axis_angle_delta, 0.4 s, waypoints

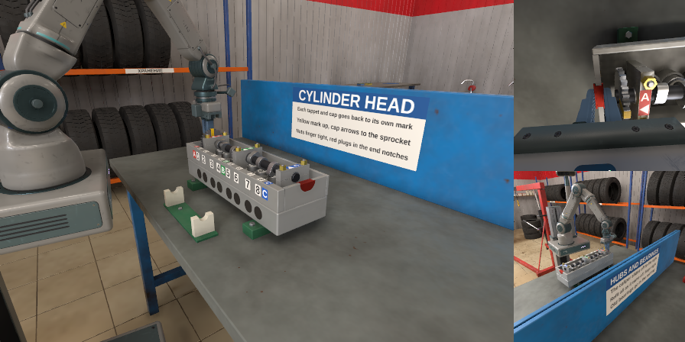R 476 194 931, 1 1 -100, 15 -99 -1, 13. Base. Camera 202 -711 1156, 42 84 -34, 89 -45 -1

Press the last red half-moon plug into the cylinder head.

position: 0.0 0.0 -1.4; rotation: -0.26 0.96 0.02 0.1; gripper: 0.0
base: 0.0 0.0 0.0
